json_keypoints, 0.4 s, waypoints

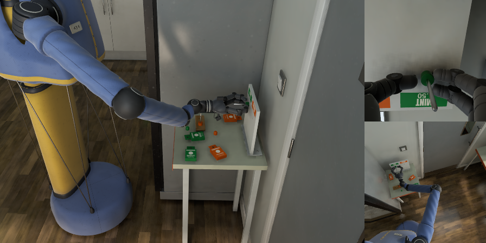R 965 97 182, 93 37 1, -37 93 0, 25, tips 0 -24 158, 15 23 161, -15 23 161. Base. Camera 1073 -1337 1073, -24 78 -58, 95 30 0
{"arm": {"points": [853.7, 52.1, 180.9, 973.4, 76.1, 181.6, 956.7, 117.7, 181.5], "thumb": [0.0, -24.4, 158.3], "index": [15.2, 22.7, 160.8], "middle": [-15.2, 23.3, 161.1]}, "base": [0.0, 0.0, 0.000]}

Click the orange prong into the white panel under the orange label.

{"arm": {"points": [853.2, 53.5, 180.6, 973.9, 75.0, 181.2, 955.2, 121.7, 181.1], "thumb": [0.0, -27.4, 158.8], "index": [15.2, 25.7, 159.6], "middle": [-15.2, 25.1, 160.2]}, "base": [0.2, 0.1, 0.000]}
